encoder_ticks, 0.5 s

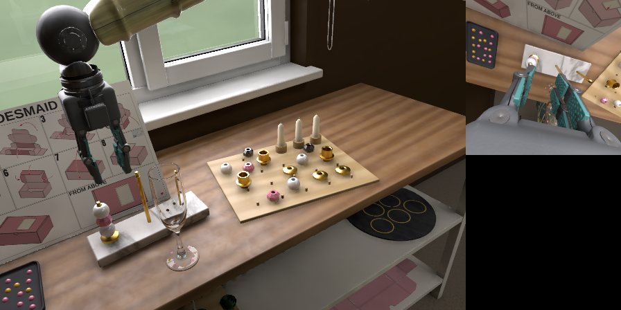R joints 106 8 71 83 108 76 -93, 765 169 954, 0 0 -100, -28 -96 0, 40. Torso joints 614. Camera 207 423 1286, 59 -62 -51, -75 -65 -8
3250,2140,2858,2995,3272,2914,990,40,614

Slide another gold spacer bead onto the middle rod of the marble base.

3293,2285,2839,3182,3259,2898,1062,45,614
